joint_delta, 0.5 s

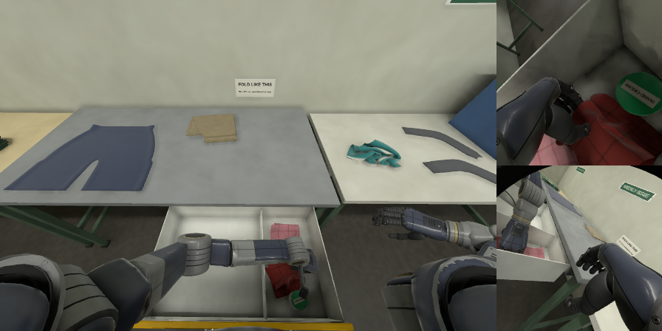R joints 95 41 -45 64 89 -115 -98, 308 -465 923, 21 36 -91, 46 78 42, 60, tips 15 10 124, 21 84 125, 4 85 125, -13 85 122, -28 87 110. L joints -31 31 -65 58 -147 51 172, 222 -207 704, 0 24 -97, 1 97 24, 31, tips 15 -24 125, 21 -70 125, 4 -70 125, -12 -70 122, -28 -72 110. Torso joints 636. Base. Head 0 50. Camera 109 -3 1493, 64 0 -77, 0 -100 0

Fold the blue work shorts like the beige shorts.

R500500500500500500500501t500501500i500500500m500500500r500500500l500499500 L553482502608474533503499t500500500i500500500m500500500r500500500l500500500 B500500500
